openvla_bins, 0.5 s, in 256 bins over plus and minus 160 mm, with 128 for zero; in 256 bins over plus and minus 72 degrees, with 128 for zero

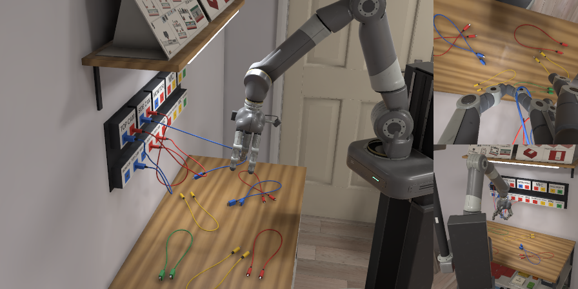R 90 35 1795, -17 90 41, -6 40 -91, 0, tips 0 -9 174, 30 95 176, 0 7 177, -30 95 176. Base. Camera 1852, 1 -91 -42

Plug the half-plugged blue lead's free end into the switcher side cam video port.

130 128 126 128 129 129 0 128 128 128 128 128 128 128 128 128 128 128 128 128 128 128
